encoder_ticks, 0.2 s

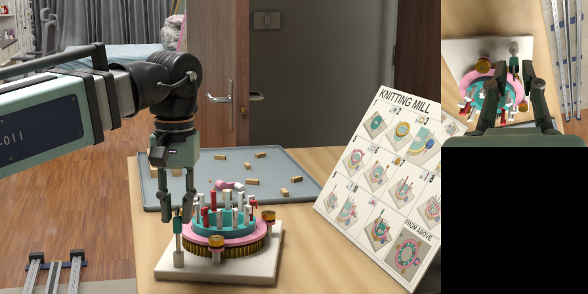R joints 2 98 17 17 0 -98 145, 540 -20 116, 0 0 -100, -54 84 0, 22. Torso joints 666. Base. Camera -162 -746 479, 72 65 -24, 66 -75 -1
2075,3161,17,17,2048,935,3696,22,666,0,0,2048

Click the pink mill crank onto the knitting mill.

2066,3212,29,29,2056,884,3701,62,666,0,0,2048
